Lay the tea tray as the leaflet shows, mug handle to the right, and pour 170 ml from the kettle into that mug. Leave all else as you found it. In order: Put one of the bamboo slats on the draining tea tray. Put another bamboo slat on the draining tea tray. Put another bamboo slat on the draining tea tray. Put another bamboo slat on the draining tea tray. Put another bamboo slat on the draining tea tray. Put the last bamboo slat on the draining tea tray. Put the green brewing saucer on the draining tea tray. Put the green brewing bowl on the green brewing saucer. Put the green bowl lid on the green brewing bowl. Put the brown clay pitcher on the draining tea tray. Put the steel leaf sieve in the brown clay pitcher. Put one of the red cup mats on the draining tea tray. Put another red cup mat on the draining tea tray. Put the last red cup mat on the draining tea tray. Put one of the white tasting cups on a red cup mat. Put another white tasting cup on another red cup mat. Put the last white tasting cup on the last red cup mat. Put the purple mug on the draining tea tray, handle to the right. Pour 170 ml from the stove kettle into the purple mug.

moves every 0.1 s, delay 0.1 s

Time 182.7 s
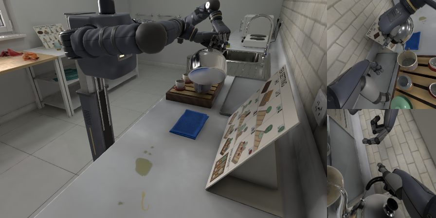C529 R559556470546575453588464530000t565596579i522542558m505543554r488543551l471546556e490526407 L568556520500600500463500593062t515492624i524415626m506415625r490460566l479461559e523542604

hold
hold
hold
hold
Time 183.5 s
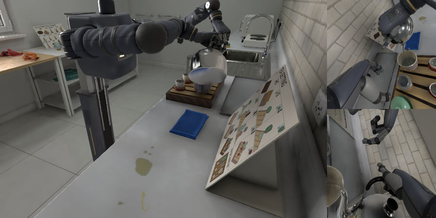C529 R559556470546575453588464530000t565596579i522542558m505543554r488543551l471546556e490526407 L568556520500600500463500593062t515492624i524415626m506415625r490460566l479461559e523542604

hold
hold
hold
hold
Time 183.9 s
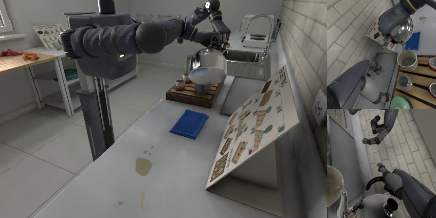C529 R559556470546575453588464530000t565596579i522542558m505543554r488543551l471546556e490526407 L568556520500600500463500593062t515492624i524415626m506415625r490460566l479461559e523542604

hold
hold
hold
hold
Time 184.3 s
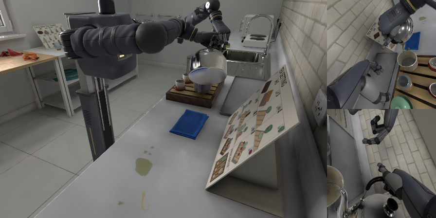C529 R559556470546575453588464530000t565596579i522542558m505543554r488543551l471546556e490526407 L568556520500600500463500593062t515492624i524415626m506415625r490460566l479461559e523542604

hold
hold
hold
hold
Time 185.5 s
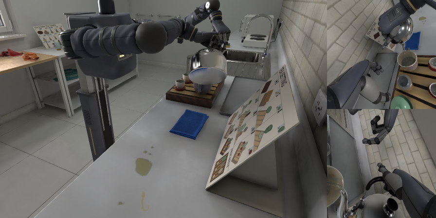C529 R559555470546575453588464530000t565596579i522542558m505543554r488543551l471546556e490526407 L568556520500600500463500593062t515492624i524415626m506415625r490460566l479461559e523542604

hold
hold
hold
hold
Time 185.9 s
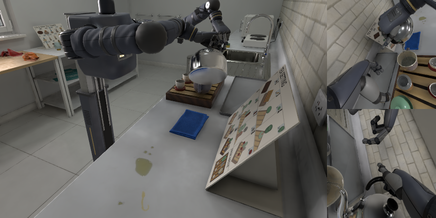C529 R559555470546575453588464530000t565596579i522542558m505543554r488543551l471546556e490526407 L568556520500600500463500593062t515492624i524415626m506415625r490460566l479461559e523542604

hold
hold
hold
hold
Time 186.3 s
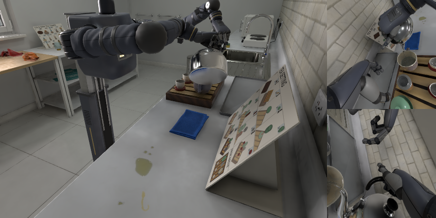C529 R559555470546575453588464530000t565596579i522542558m505543554r488543551l471546556e490526407 L568556520500600500463500593062t515492624i524415626m506415625r490460566l479461559e523542604

hold
hold
hold
hold
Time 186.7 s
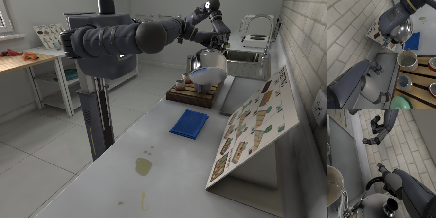C529 R559555470546575453588464530000t565596579i522542558m505543554r488543551l471546556e490526407 L568556520500600500463500593062t515492624i524415626m506415625r490460566l479461559e523542604

hold
hold
R499498500501500501500
R498499496506500500500
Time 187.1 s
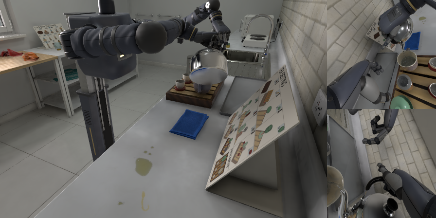C529 R559555470546575453588464530000t565596579i522542558m505543554r488543551l471546556e490526407 L568556520500600500463500593062t515492624i524415626m506415625r490460566l479461559e523542604

R498501491511500499500
R498501488514500500500
R498500489514500500500
R498498490513500500500
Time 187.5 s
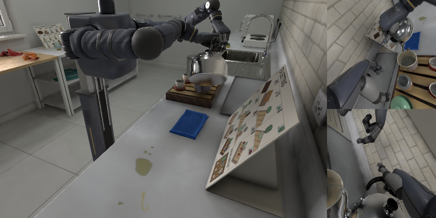C529 R558556467547581465588459524000t565596579i522542558m505543554r488543551l471546556e487530401 L568556520500600500463500593062t515492624i524415626m506415625r490460566l479461559e523542604

R499496491512500500500e488507483
R498495490513500499500e487509483
R498495490513501499500e487510483
R499496493508501500500e492504490
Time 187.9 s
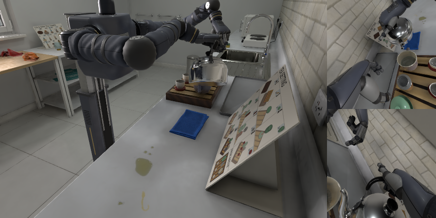C529 R558556464548586482587454516000t565596579i522542558m505543554r488543551l471546556e482535393 L568556520500600500463500593062t515492624i524415626m506415625r490460566l479461559e524542604

hold
R499498501500500501500
hold
hold
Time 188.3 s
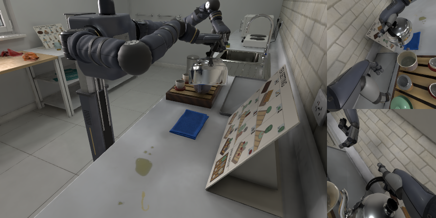C529 R558555462549587489587453511000t565596579i522542558m505543554r488543551l471546556e480537391 L568556520500600500463500593062t515492624i524415626m506415625r490460566l479461559e524542604

hold
hold
hold
hold
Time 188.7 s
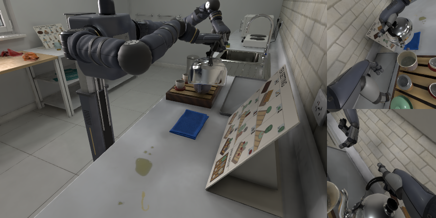C529 R558555462548587489587453511000t565596579i522542558m505543554r488543551l471546556e480537391 L568556520500600500463500593062t515492624i524415626m506415625r490460566l479461559e524542604

hold
hold
hold
hold
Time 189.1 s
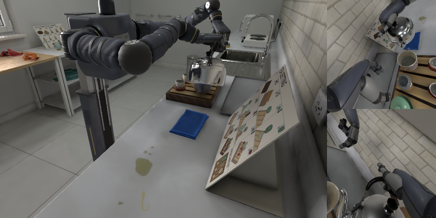C529 R558555462548587489587453511000t565596579i522542558m505543554r488543551l471546556e480537391 L568556520500600500463500593062t515492624i524415626m506415625r490460566l479461559e524542604

hold
R499499499501500500500
R499499498503500500500
R499498496506500500500
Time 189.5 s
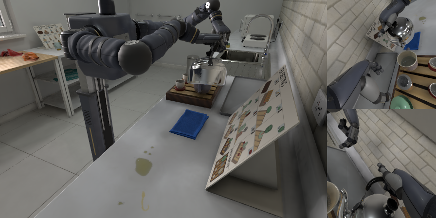C529 R558555462549587489587452511000t565596579i522542558m505543554r488543551l471546556e480537391 L568556520500600500463500593062t515492624i524415626m506415625r490460566l479461559e524542604

R498498493508500500500
R498499491512500500500
R498499489515500500500
R496500485515500499500
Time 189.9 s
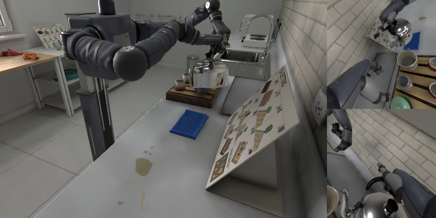C529 R558555460549587501587451504000t565596579i522542558m505543554r488543551l471546556e476541387 L568556520500600500463500593062t515492624i524415626m506415625r490460566l479461559e524542604

R493500479513500499500e475513481
R487503465508501500500e464506474
R480505452503502501500e454504471
R476505446501503501500e448501471
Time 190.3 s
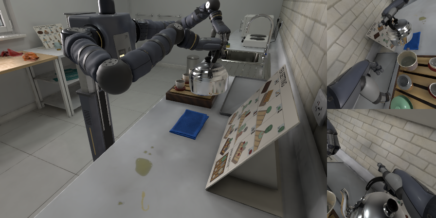C529 R555556450551585517586449495000t565596579i522542558m505543554r488543551l471546556e465547378 L568556520500600500463500593062t515492624i524415626m506415625r490460566l479461559e523542604

R475505446501502500500e445497475
R475505446501502500500e442497479
R476505446500503501500e443495484
R477506446500503501500e445493489
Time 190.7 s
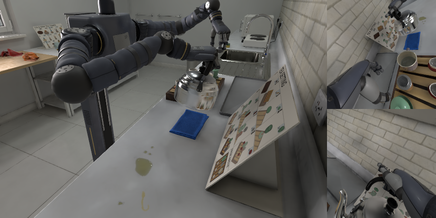C529 R545559426552584517586449490000t565596579i522542558m505543554r488543551l471546556e441547366 L568556520500600500463500593062t515492624i524415626m506415625r490460566l479461559e524542604

R477506446500502501500e446492493
R477505446500502501500e450490497
R476505446501503501500e452489500
R476505446501503501500
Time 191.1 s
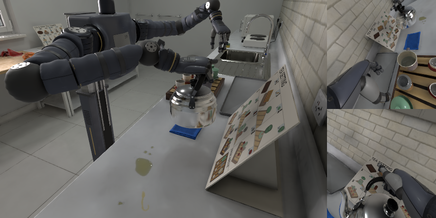C529 R536562402552584515585449487000t565596579i522542558m505543554r488543551l471546556e417544363 L568556520500600500463500593062t515492624i524415626m506415625r490460566l479461559e523542604

R477506446500503501500
R477506446500503501500
R477505446501502501500
R477505446501502501500
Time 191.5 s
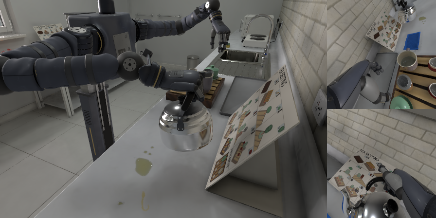C529 R526565378553584514585450483000t565596579i522542558m505543554r488543551l471546556e400540365 L568556520500600500463500593062t515492624i524415626m506415625r490460566l479461559e523541604

R479505446500503501500
R486505445500503500500
R495506445500503500500
R506507446499505499500
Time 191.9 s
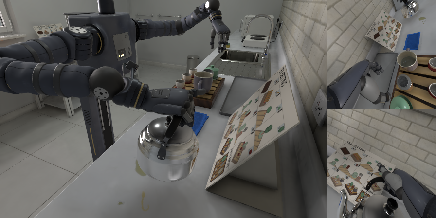C529 R518568353554583513584449478000t565596579i522542558m505543554r488543551l471546556e394539366 L568556520500600500463500593062t515492624i524415626m506415625r490460566l479461559e523541604

R515506448499508497500
R522507452499509497500
R527505456498510497500e537511494
R531505459498510496500e540509496
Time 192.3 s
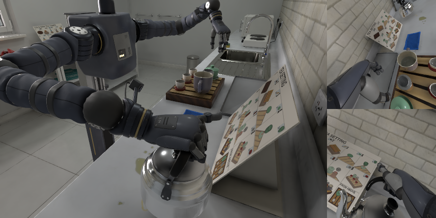C529 R524571330558581507579446470000t565596579i522542558m505543554r488543551l471546556e404543364 L568556520500600500463500593062t515492624i524415626m506415625r490460566l479461559e523541604

R533506461498510496500e544511498
R528513468498508497500e541516501
R519520478499505499500e532518504
R509522489499503500500e519516504
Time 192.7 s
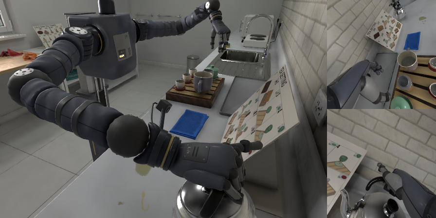C529 R537575313563578498571441461000t565596579i522542558m505543554r488543551l471546556e422549364 L568556520500600500463500593062t515492624i524415626m506415625r490460566l479461559e523542604

R503520497e510514503
R501515501e505510502
R501512502500500499500i500501497m500502497r500501498e503505501
R500508501i500501510m500499510r500498510l500499507e501503501
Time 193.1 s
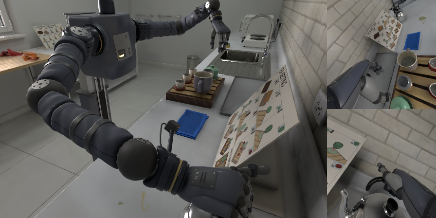C529 R540585309563577495569440460000t565596579i522542558m505543554r488543551l471546556e428556365 L568556520500600500463500593062t515492624i524415626m506415625r490460566l479461559e523542604

R499505500i500512532m500507536r501505534l499507525e501503501
Ri501537545m500536554r499533552l498517530
Ri502537534m500537543r498537542l497523525
Ri501525512
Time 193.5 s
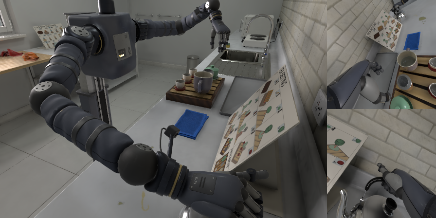C529 R540587310564576495569440459000t565596580i522552590m505549590r489547586l471551579e428558366 L568556520500600500463500593062t515492624i524415626m506415625r490460566l479461559e523541604

Ri500511503m500514505r500513504l499509504
R500501501m500509502
hold
Ri500501500
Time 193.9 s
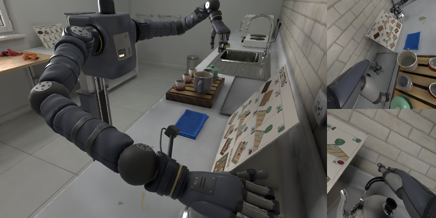C529 R540587310564577495569440459000t565596580i523579605m505581611r487578606l468568591e428557366 L568556520500600500463500593062t515492624i524415626m506415625r490460566l479461559e523542604

hold
R500499500 L499500501
R500493500500500500500 L496498506
R500485500 L491496513
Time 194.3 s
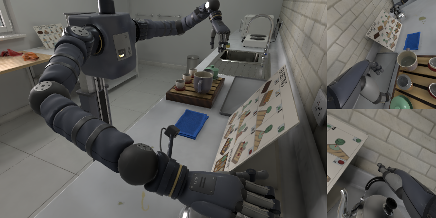C529 R540587310564577496569440460000t565596580i523580605m505584611r487578606l468568591e428557366 L568556520500600500463500593062t515492624i524415626m506415625r490460566l479461559e523541604

R500472501 L486493521
R499462501 L482492526
R498457501 L481491527
R495459502 L482492527
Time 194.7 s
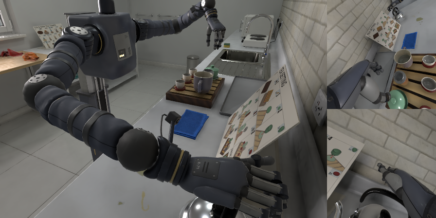C529 R540576310564577496569440460000t565596580i523580605m505584611r487578606l468568591e427551364 L562554528500600500463500593062t515492624i524415626m506415625r490460566l479461559e516540611

R480468509 L482492526
R461478517 L482492525
R448487523 L484492522
R444493526 L487494517
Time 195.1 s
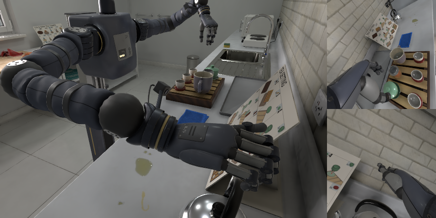C529 R531562313564577495569440460000t565596580i523580605m505584611r487578606l468568591e414542363 L554550539500600500463500593062t515492624i524415626m506415625r490460566l479461559e505537619

R448496525 L494497509
R456498522
R469499515
R481499509
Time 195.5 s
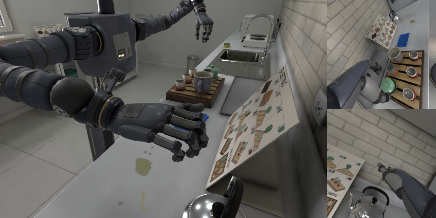C529 R508560323564577495569440459000t565596580i523580605m505584611r487578606l468568591e389538368 L551549544500600500463500593062t515492624i524415626m506415625r490460566l479461559e500536622

R491500505
hold
L500500500
hold
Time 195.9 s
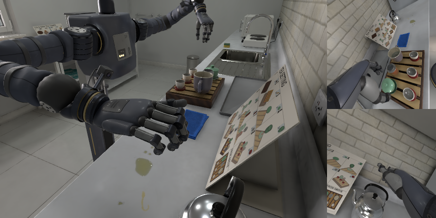C529 R503560326564577495569440460000t565596580i523580605m505584611r487578606l468568591e383536370 L551549544500600500463500593062t515492624i524415626m506415625r490460566l479461559e500536622

hold
hold
hold
hold
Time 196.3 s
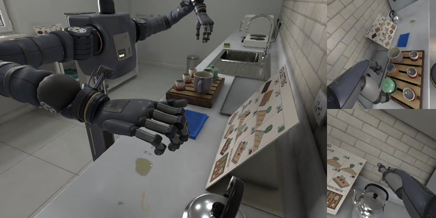C529 R503560326564577496569440460000t565596580i523580605m505584611r487578606l468568591e384536370 L551549544500600500463500593062t515492624i524415626m506415625r490460566l479461559e500536622

hold
hold
hold
hold
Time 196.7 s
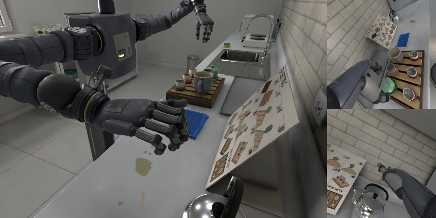C529 R503560326564577496569440460000t565596580i523580605m505584611r487578606l468568591e384536370 L551549544500600500463500593062t515492624i524415626m506415625r490460566l479461559e500536622

hold
hold
hold
hold
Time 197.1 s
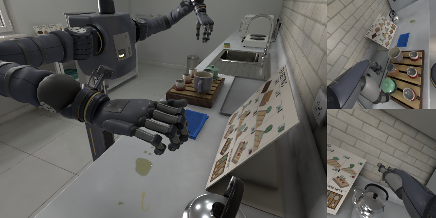C529 R503560326564577496569440460000t565596580i523580605m505584611r487578606l468568591e384536370 L551549544500600500463500593062t515492624i524415626m506415625r490460566l479461559e500536622

hold
hold
hold
hold
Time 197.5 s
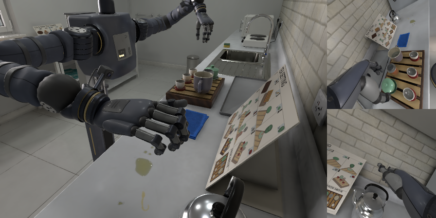C529 R503560326564577496569440460000t565596580i523580605m505584611r487578606l468568591e384536370 L551549544500600500463500593062t515492624i524415626m506415625r490460566l479461559e500536622

done
